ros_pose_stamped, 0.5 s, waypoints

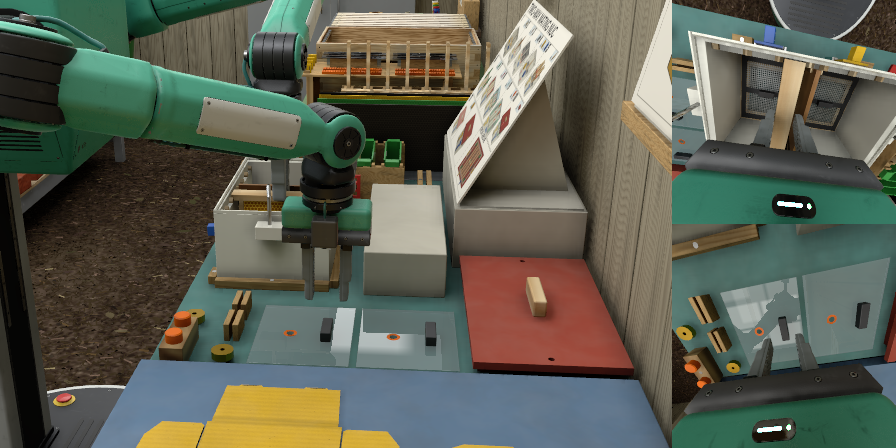R 556 -379 851, -1 0 -100, 100 -1 -1, 34. L 461 -119 898, 0 0 -100, 0 100 0, 28. Base. Camera 649 -1402 1344, -7 93 -36, 100 8 0
right_pose: {position: {x: 0.5564, y: -0.3789, z: 0.8508}, orientation: {x: -0.709, y: -0.705, z: 0.003, w: 0.005}}
right_gripper: {position: 0.0338}
left_pose: {position: {x: 0.4613, y: -0.1189, z: 0.8983}, orientation: {x: 0.001, y: 1.000, z: 0.002, w: 0.001}}
left_gripper: {position: 0.0280}
base: {forward: 0.0000, left: 0.0000, turn_left: 0.000}

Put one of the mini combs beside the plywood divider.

right_pose: {position: {x: 0.5564, y: -0.3791, z: 0.8508}, orientation: {x: -0.709, y: -0.705, z: 0.003, w: 0.005}}
left_pose: {position: {x: 0.4279, y: -0.0394, z: 0.9335}, orientation: {x: -0.202, y: 0.979, z: -0.001, w: 0.000}}
left_gripper: {position: 0.0421}
base: {forward: 0.0005, left: -0.0005, turn_left: -0.002}
